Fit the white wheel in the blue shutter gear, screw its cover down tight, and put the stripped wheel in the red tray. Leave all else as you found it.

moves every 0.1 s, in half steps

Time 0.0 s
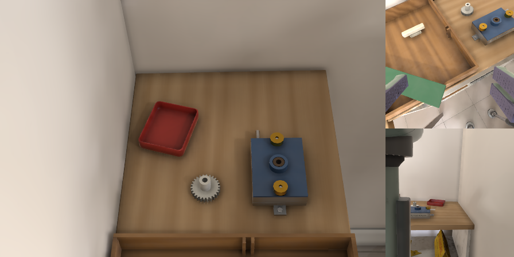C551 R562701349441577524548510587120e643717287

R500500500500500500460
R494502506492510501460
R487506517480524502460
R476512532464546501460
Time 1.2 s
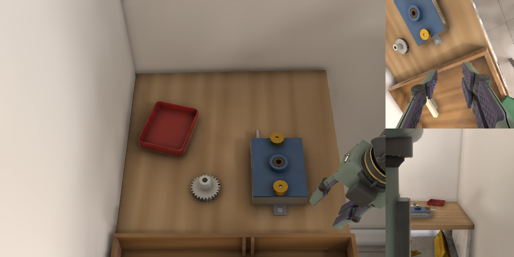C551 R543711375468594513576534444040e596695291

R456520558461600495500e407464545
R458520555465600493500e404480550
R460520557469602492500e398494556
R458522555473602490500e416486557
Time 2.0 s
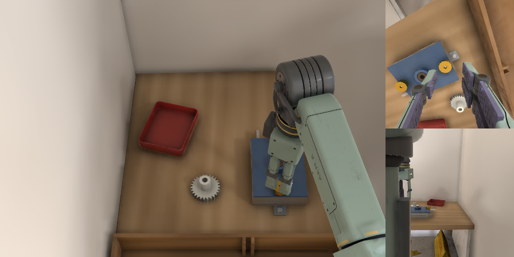C551 R526721397496600502446500416040e559689315

R486530521493570491500
R493520507498542494500
R498508500
hold
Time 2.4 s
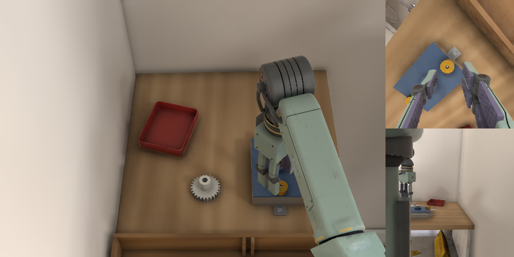C551 R525724399501600500426501432040e553693319

R502500500
R500500500500500502496
R504510502
R510528501e507500491
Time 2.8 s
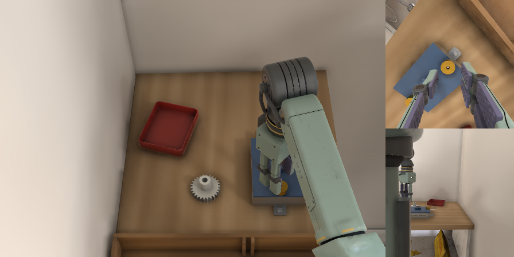C551 R525725399500600500426500432036e554693319

R510542501e515488489
R504544500e515490489
R500532500
R500520500500500500464
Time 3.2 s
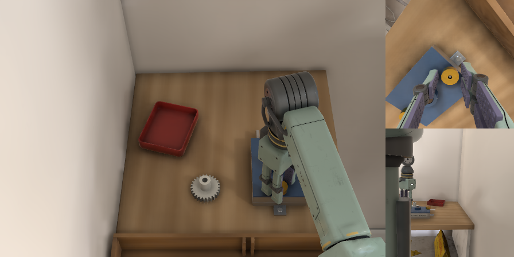C551 R527733399500600500426500432036e556692316

R500508500
R500502500
hold
hold
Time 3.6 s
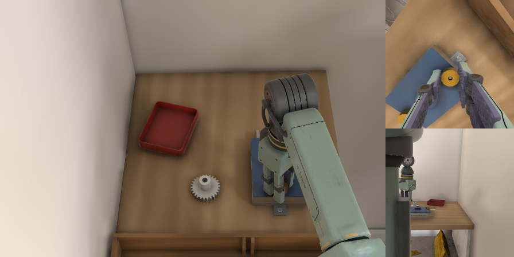C551 R527734399500600500426500432026e556693316

hold
hold
R500500500500470500500
R500500500500424500500
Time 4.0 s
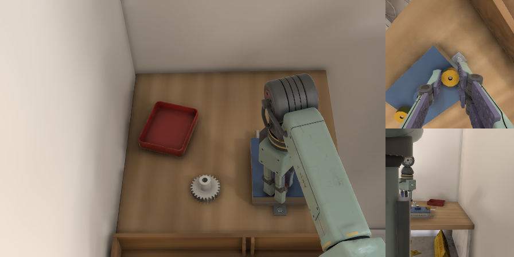C551 R527734399500600500438500422025e556692316

R500500500500392500500e526448500
R500500500500386500500e520460500
R500500498500384500500e510480501
R500500498500384500500e500502500
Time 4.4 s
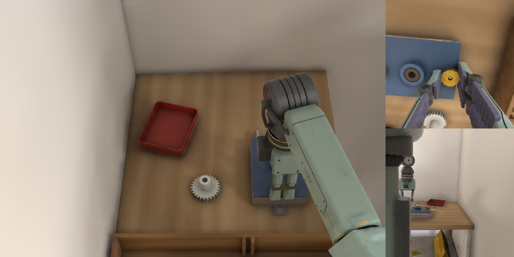C551 R526734399500600500516500401025e560685316

R500500498500384500500e500502500
R500500500500382500500e500500500
R502500500500386500500e500502498
R502500500500382500500e500502498
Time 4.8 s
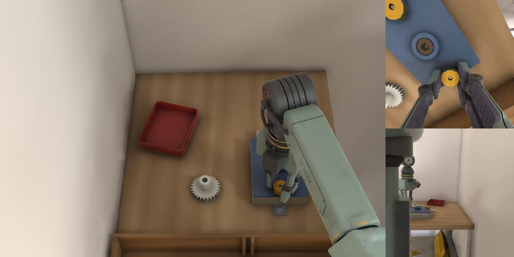C551 R526734399500600500585500447025e560685316

R502500500500384500500e500504498
R502500500500382500500e500504498
R502500500500386500500e502498498
R502500500500384500500e500500498
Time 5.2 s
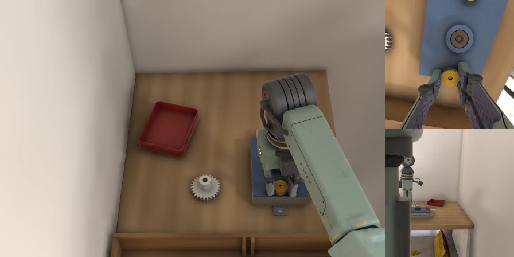C551 R526734399500600500596500528025e560685316

R502500500500384500500e504494500
R502500500500382500500e502500500
R502500502500382500500e496508500
R502500502500386500500e500500500
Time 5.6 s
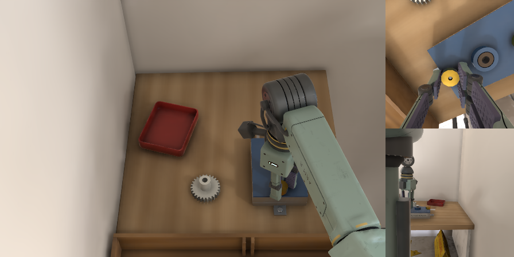C551 R526734399500600500541500591025e560685316

R502500502500384500500e498502500
R502500502500384500500e502496500
R502500502500384500500e500498502
R500500502500384500500e494506502
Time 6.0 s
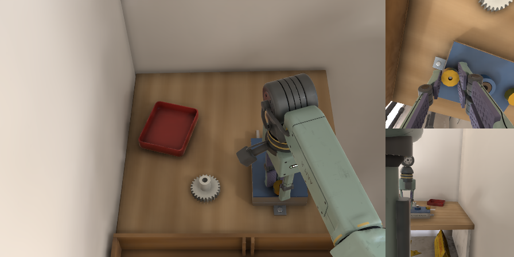C551 R526734399500600500469500595025e560684316

R500500502500382500500e498500502
R500500502500382500500e498500502
R500500502500384500500e506486504
R500500502500386500500e508480505
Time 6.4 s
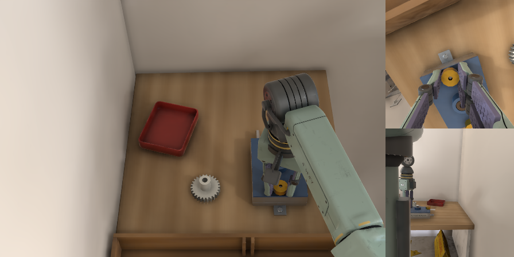C551 R527734399500600500405500530025e561684316

R500500502500412500500e500494504
R500500502500456500500
hold
hold
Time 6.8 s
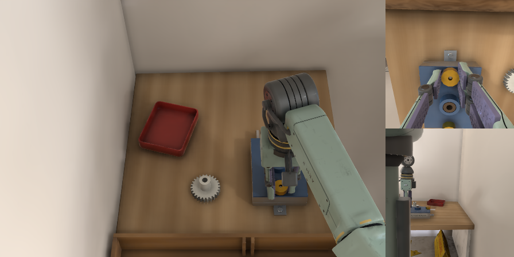C551 R527734399500600500400500500025e561683316

R498500500500502500510
R500500500500502500509
hold
R500500500
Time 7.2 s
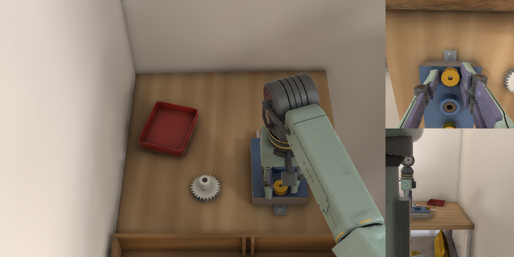C551 R527734399500600500400500501034e561683316

R498500500500512500500
R500500500500554500500e484530499
R500500500500598500500
R500500500500620500500
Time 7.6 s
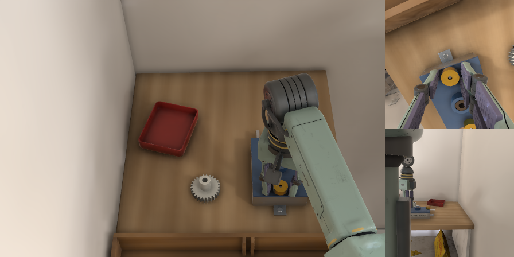C551 R527734399500600500407500537034e558688316

R500500500498622500500e482530503
R500500500498624500500e488520503
R500500500500624500500e498502502
R500500500500626500500e498504500
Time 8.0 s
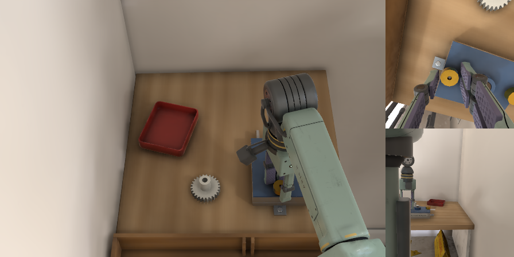C551 R526734399500600500481500598034e556693316

R500500500500624500500e500498500
R500500502500624500500e504490500
R500500500500624500500e500498502
R500500500500626500500e500500500
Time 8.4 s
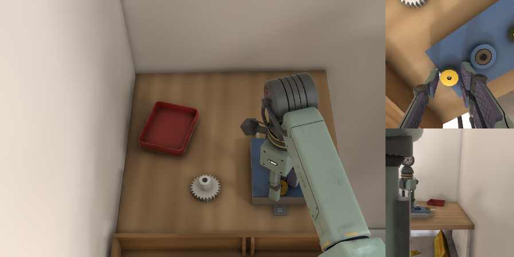C551 R527734399500600500566500575034e556693316

R500500500500624500500e500502500
R500500500500622500500e500502500
R500500500500624500500e500498502
R500500500500624500500e496504502
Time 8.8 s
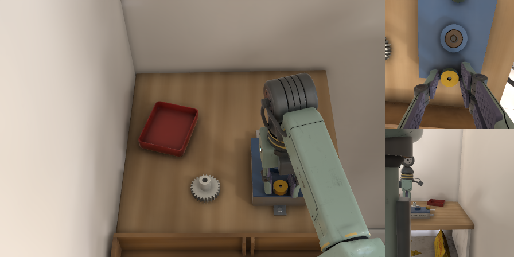C551 R526734399500600500600500496034e556693316

R500500498500624500500e500500500
R500500500500624500500e498504500
R500500500500624500500e500500500
R500500500500624500500e500498502
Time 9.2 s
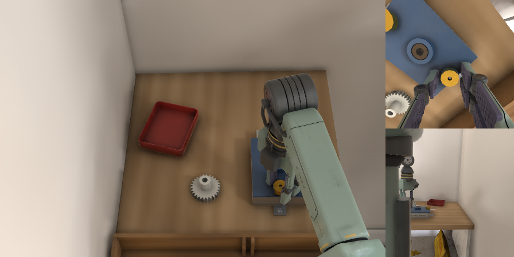C551 R526734399500600500558500419034e555694316

R500500500500624500500e500498502
R500500500500622500500e502496500
R500500500500612500466e496506502
R500500500500570500500
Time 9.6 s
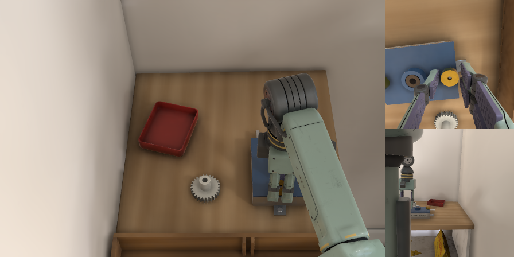C551 R526734399500600500480500402033e555694316

R500500500500524500500
hold
hold
hold
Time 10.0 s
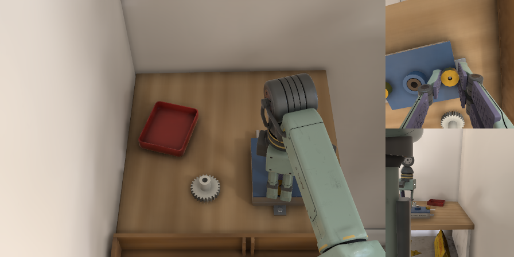C551 R526734399500600500476500403025e555695316

hold
hold
R500500500500488500500
R500500500500444500500
